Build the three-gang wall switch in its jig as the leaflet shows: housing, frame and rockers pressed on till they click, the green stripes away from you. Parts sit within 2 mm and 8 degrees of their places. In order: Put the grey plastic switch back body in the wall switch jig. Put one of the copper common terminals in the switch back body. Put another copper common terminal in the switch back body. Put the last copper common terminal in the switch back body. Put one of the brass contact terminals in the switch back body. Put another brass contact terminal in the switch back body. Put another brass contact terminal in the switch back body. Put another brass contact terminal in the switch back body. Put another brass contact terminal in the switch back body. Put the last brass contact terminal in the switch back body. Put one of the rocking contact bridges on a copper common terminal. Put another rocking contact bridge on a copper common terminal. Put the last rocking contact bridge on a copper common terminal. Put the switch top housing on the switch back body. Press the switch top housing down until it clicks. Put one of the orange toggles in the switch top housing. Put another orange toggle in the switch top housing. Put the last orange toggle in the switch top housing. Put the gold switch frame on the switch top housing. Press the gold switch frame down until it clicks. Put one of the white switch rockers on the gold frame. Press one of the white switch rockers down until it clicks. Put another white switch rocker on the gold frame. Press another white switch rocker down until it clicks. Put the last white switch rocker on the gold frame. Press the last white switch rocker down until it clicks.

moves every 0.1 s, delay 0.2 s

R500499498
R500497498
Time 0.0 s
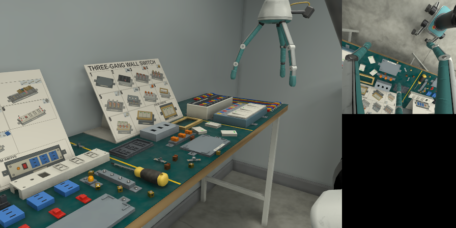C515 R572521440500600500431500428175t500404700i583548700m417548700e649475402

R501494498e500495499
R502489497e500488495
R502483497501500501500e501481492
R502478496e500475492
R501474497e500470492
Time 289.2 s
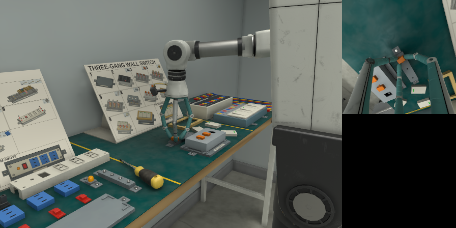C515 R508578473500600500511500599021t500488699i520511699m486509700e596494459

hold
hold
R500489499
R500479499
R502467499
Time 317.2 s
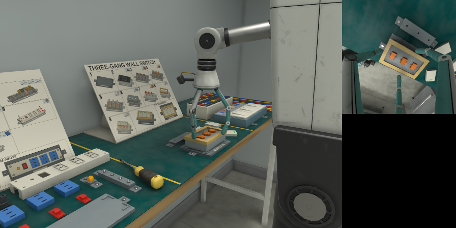C515 R532569464500600500560500580109t500440699i553531699m447531699e618478455

Rt500507500i495497500m505497500
Rt500512500i490494500m510494500
R499498498t500513500i489493500m511494500
Rt500512500i489494500m510494500
Rt500501500i496498500m504498500
Rt500505500i493496500m507496500
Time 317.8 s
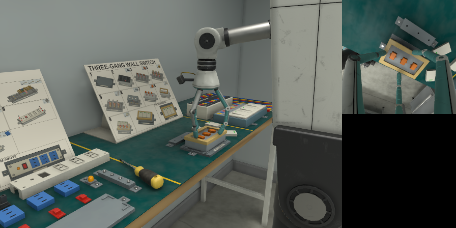C515 R531569464500600500560500580081t500454699i541524699m459524699e618478455

Rt500502500i498499500m502499500
Rt500505500i496497500m504497500
Rt500503500i495497500m505497500
Rt500510499i487492498m513492498
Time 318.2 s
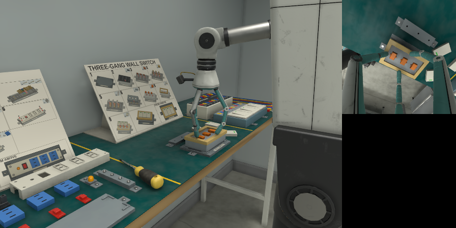C515 R531569464500600500560500580071t500458699i536521699m464521699e618478455

Rt500502500i498499500m502499500
Rt500499501i503502501m497502501
Rm493504501
Rt500498500
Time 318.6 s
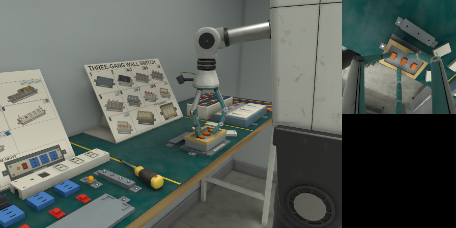C515 R531569464500600500560500580060t500462699i531518699m469518699e618478455

hold
R500499498
hold
R500499497
hold
R499499497
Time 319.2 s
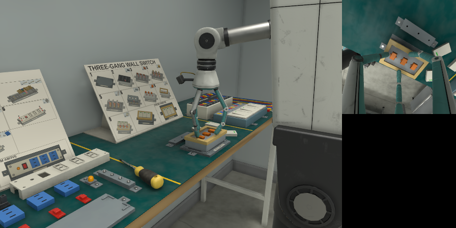C515 R531569464500600500560500580066t500460699i534519700m466520699e618478455

hold
hold
R499498498
hold
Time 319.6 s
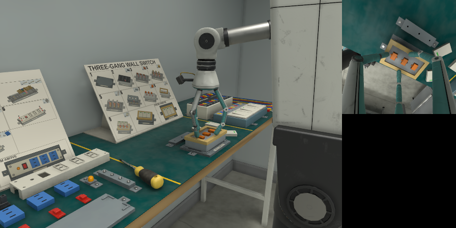C515 R531569464500600500560500580066t500460699i534520700m466520699e618478455

R499498497
hold
R500499497
hold
hold
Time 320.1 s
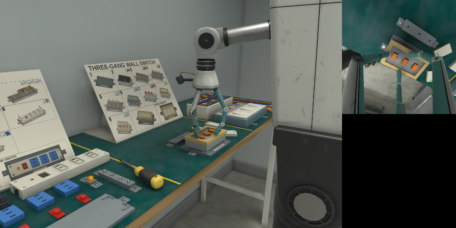C515 R531569463500600500560500580066t500460699i534520700m466520699e617478455

R500500498
R500501498
R500502498
R500502499
R500503499
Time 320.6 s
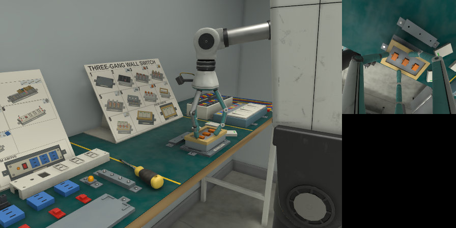C515 R531570463500600500560500580066t500460699i534520700m466520699e617478456

R500505499
R500507499
R500508498500500500500i502501500
R500510498m501500501
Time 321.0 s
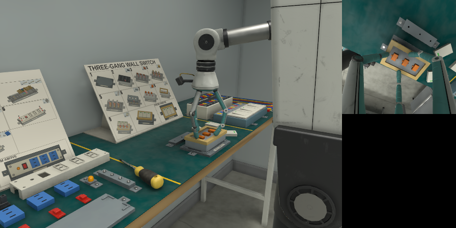C515 R531570463500600500560500580066t500460699i533519699m465520699e617479456

R501512499
R501513499t500500501i502500502
R501515499m502499502
R501516499i501499501m502499501
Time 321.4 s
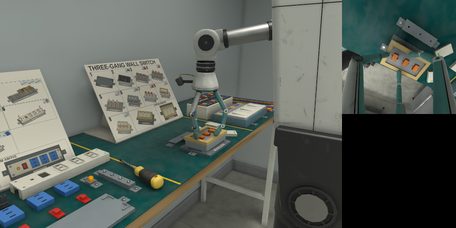C515 R530570463500600500560500580066t500461699i533520698m465520698e617479456

R501519499t500505500i494496500m507496500
R500500500t500507499i492494499m509494499
hold
hold
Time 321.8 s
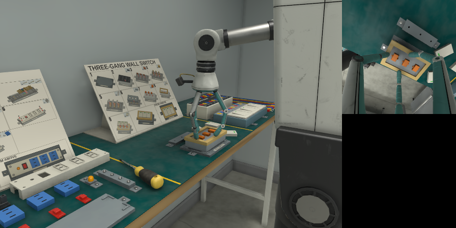C515 R530570463500600500560500580064t500462699i532520698m466520698e617479455

Rm504498500
hold
hold
Rt500493502i508505502m491505502
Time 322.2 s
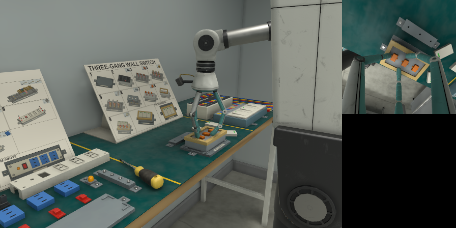C515 R531571463500600500560500580047t500468698i525514698m475514698e617479456

Ri509505502
Rt500493501i508505501m492505501
Rt500493500i509505501m491505501
Rt500492500i510505501m490505501
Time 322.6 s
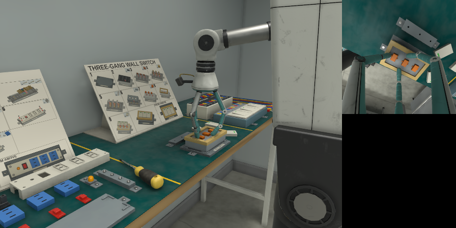C515 R531570463500600500560500580053t500466699i528516699m473516698e617479456

Rt500492501i509505502m491505502
Rt500496500i506503501m494503501
R501498498t500492500i510505501m490505501
R501493498500502500500i512506500m488506500
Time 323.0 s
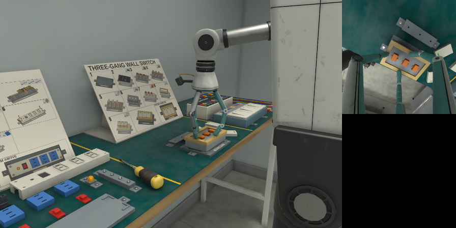C515 R530570463500600500560500580069t500458700i535521700m465521699e617479456

R503488501500507500500t500497500i511506500m489506500
R504484505500515500500t500501500i501501500m498501500
R509484510500526500500t500502500i496498500m504498500
R514487517500536500500i494497500m506497500
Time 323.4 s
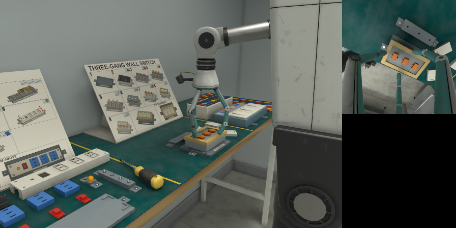C515 R531567464500600500565500576090t500452699i546527700m454527700e618477455

R520491524500545500500
R526494532500552500500
R530497537500558500500
R533498541500563500500
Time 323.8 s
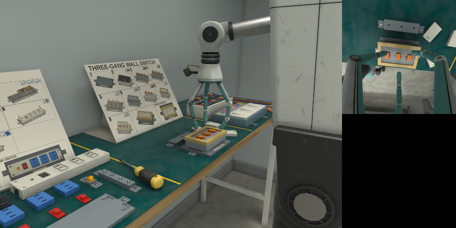C515 R537564471500600500593500537081t500453699i541524700m459524700e622472454

R534498543501565500500
R534498543501567500500
R532499540501567500500
R529500536501566500500
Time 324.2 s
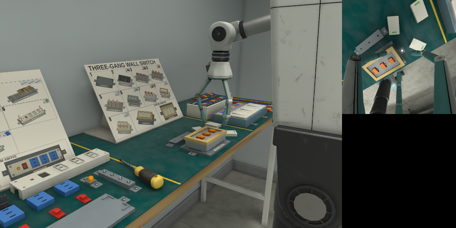C515 R548564486500600500593500464081t500453699i541524700m459524700e626465452

R525501531501562500500
R521504526500558500500
R516507520500552500500
R510511513500545500500
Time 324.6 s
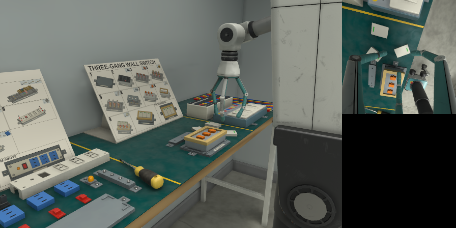C515 R557565498500600500545500411081t500453699i541524700m459524700e628462451

R506513506501535500500
R503512501501524500500
R501508499501514500500
hold
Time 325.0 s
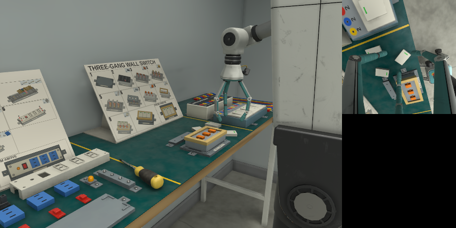C515 R560569501500600500501500400081t500453699i541524700m459524700e627464451

hold
R500499498500501500500
R500499498
hold
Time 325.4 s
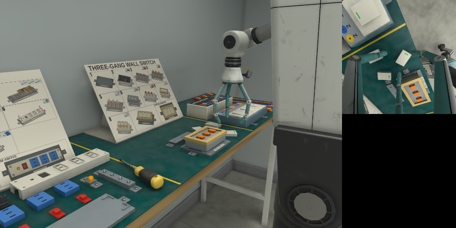C515 R560570501500600500495500400081t500453699i541524700m459524700e627464451

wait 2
R499507499
R499515499
R499522499
R499523500
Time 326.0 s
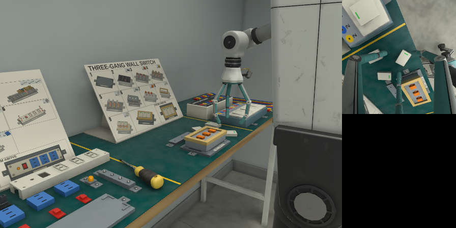C515 R560572501500600500495500400081t500453699i541524700m459524700e627466452

R499520499
R500515499
hold
hold
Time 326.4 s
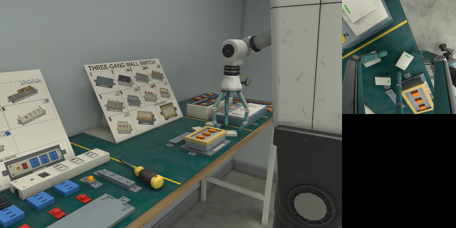C515 R559579502500600500495500400081t500453699i541524700m459524700e625470452

R500499498
hold
hold
hold
Ri493496500m506496500
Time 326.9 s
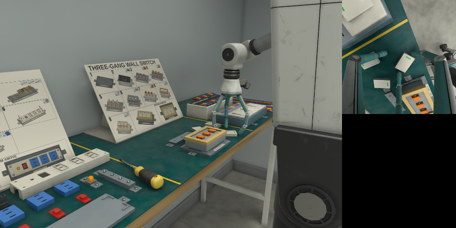C515 R560581501500600500495500400081t500453699i541524700m459524700e625470452

hold
Ri494496500m506496500
Ri494496500m506497500
Ri494497500m506497500
Ri493497499m507497499
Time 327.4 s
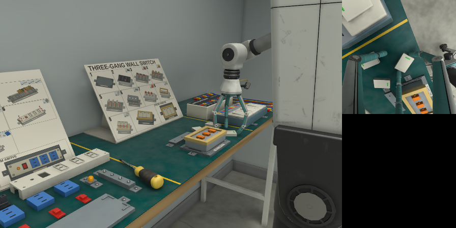C515 R560581501500600500495500400070t500453699i534518700m466519700e625470452

Ri491498499m508497499
Rm509499499
Ri490500499m510500499
Rm510501499
hold
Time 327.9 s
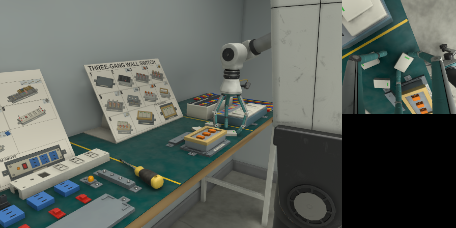C515 R560581501500600500495500400069t500453699i533518700m466518700e625470452

hold
R500491499
R500483499
R499472498500498500500
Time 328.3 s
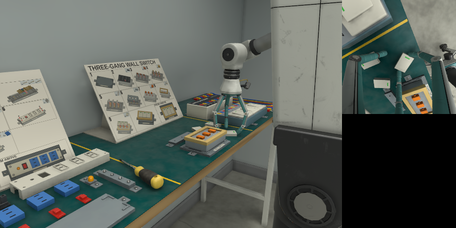C515 R560581501500600500495500400070t500453699i533518700m467520700e625470452

R499466497500495500500
R497465494500486499500
R494469490500477499500
R490475485500466500500
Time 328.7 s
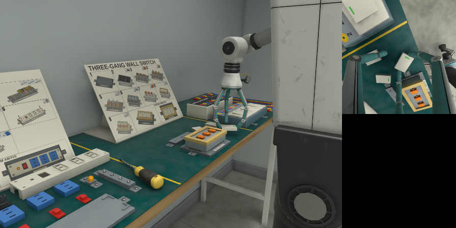C515 R559572501500600500498500400070t500453699i533519700m467520700e627465452

R486480480500457500500
R481487473499449500500
R476492467499443500500
R470496459499438500500
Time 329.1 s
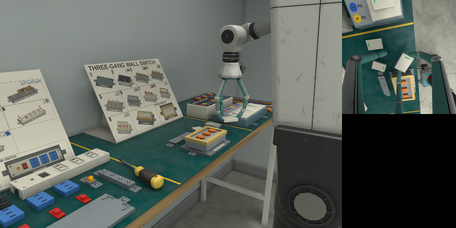C515 R556564497500600500537500407070t500453699i533519700m467520700e628463451

R466498453500435500500
R463499448500433500500
R461499447500433500500
R462499448500434500500
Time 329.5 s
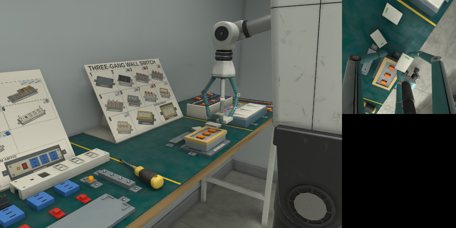C515 R546563483500600500589500455070t500453699i533519700m467520700e625467452

R464499451499437500500e481524508
R469499456499441500500
R473500462499446500500
R478503469500453500500
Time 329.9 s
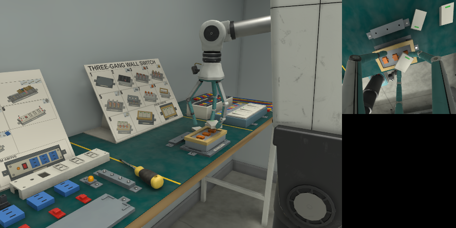C515 R533564466500600500596500529070t500453699i533519700m467520700e619476455

R484506476500461500500
R490509485500472500500
R496509492500483500500
R499507497
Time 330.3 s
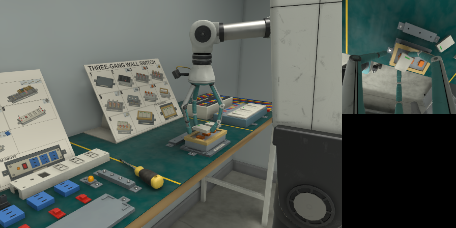C515 R526565457501600500567499574070t500453699i533519700m467520700e613482457

R500503498500497501500
R500500499
hold
R500498499500500500500
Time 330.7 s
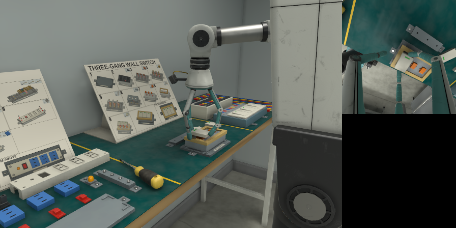C515 R525568456500600500559500581070t500453699i533519700m467520700e613482457

hold
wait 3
R500499499500502500500
R500500501500504500500
R501501502500505500500
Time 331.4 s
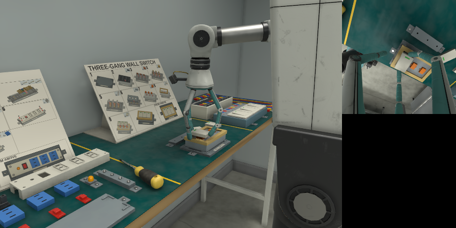C515 R525568456500600500559500581070t500453699i533519700m467520700e613482457

R501502501
R501502500
R500502499
R500503499
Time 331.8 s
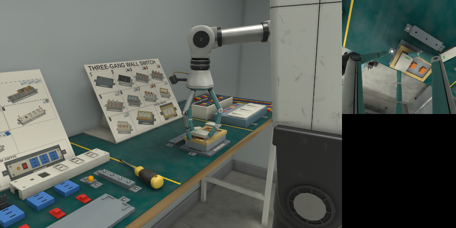C515 R526568457500600500562500578070t500453699i533519700m467520700e613483456

R500503498
R500504498
R500503498
R500503499
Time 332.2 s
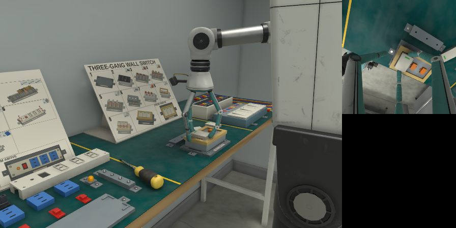C515 R525570457500600500562500578070t500453699i533519700m467520700e613483456

R500499499
hold
hold
hold
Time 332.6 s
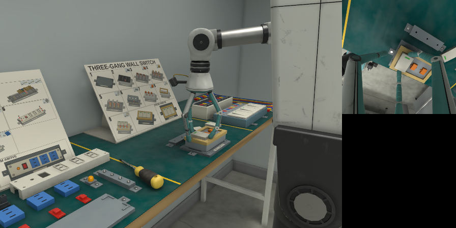C515 R525570457500600500562500578070t500453699i533519700m466520700e613483456

Ri495500499m508499499
hold
Ri497500500m505499500
Ri499500500m501500500
Rt500499500i500500501m499501500
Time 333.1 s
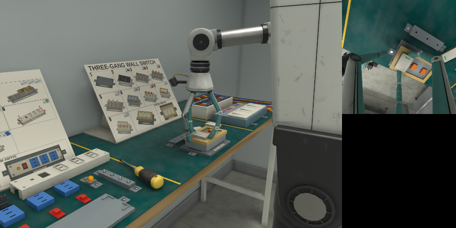C515 R525570457500600500562500578070t500453699i533519700m466520700e613483456

Rt500498500i501501500m498501500
Rt500497500m498501500
Rt500497500i502502500m498501500
Ri503502500m498502500
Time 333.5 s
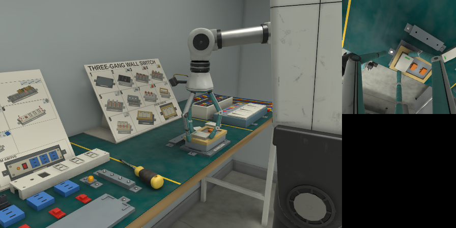C515 R525570457500600500562500578073t500452699i534519700m464521700e613483456

Rt500501500i503502500m497502500
Rt500503500i503502500m498501500
hold
Ri502501500
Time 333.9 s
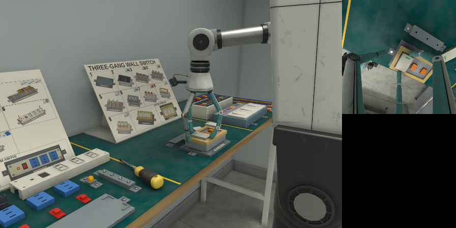C515 R525570457500600500562500578077t500451699i536521700m462522700e613483456

hold
R500497498
R501492498
R500489498i501501500m499501500
Ri503502500m497502500
Rm498501500
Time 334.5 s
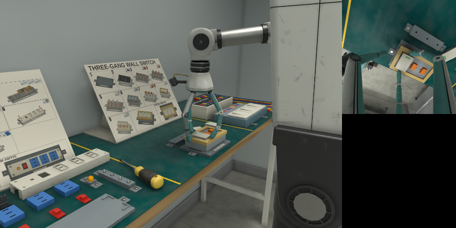C515 R526569457500600500562500578078t500453699i538522700m462522700e613482456

hold
R500498499
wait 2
Rt500504500i496498499m504498499
R501499500t500510500i491495499m509495499
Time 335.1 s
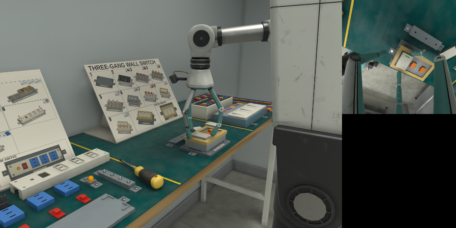C515 R526567457500600500562500578081t500453699i541523700m460523700e613482457

R502499500t500512500i489494500m510494500
R503499501t500512500i490494500m510494500
R503499501t500512500i490494500m510494500
R502499501t500512500i490494500m510494500
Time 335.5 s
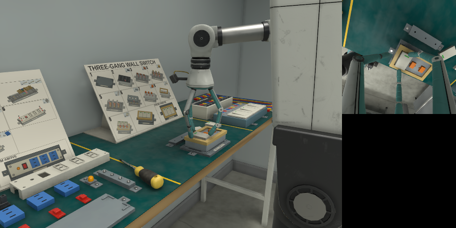C515 R526567457500600500562500578056t500465699i530517699m470517700e614482456

R502499501t500512500i490494500m510494500
R502498501t500501500i499499500m501499500
R503498501t500505498i493496498m507496498
R503498501t500504500i497499500m503498500
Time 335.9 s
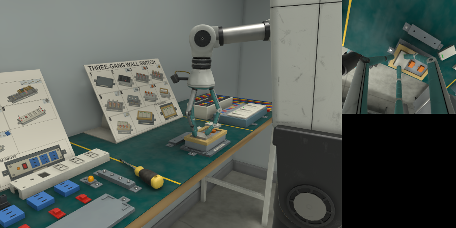C515 R527567458500600500562500578031t500479699i519511699m481511699e615481456

R503499501t500504500
R503499502t500498501i502501501m498501501
Rt500503499i495497499m506497499
R502499501t500501500i500499500m501500500
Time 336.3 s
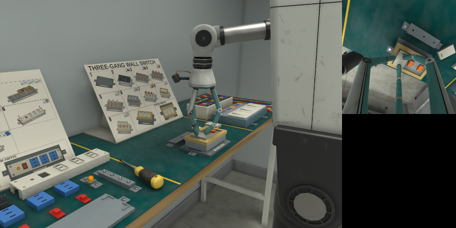C515 R528567459500600500562500578025t500481699i517510699m484509699e615480456

R502499501i498499500m502499500
R503499501i501500501m498501501
R503499501
R503498501
